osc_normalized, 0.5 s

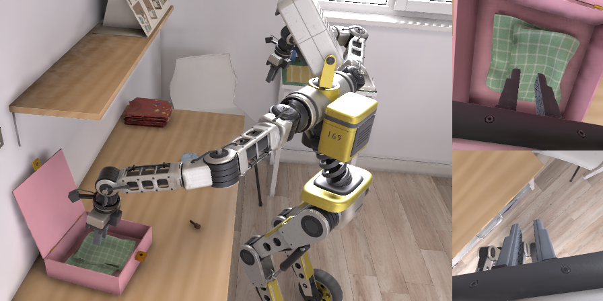R 394 -248 251, 30 2 -95, 6 -100 0, 18. L 293 720 86, 20 8 -98, 40 -92 0, 22. Base. Camera -556 1301 1002, 51 -68 -53, -78 -63 6

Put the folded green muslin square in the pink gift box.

[0.000, 0.000, 0.000, 0.000, 0.000, 0.000, 0.66, -0.015, 0.055, -0.073, -0.018, 0.037, 0.008, 0.28, 0.000, 0.000, 0.000]
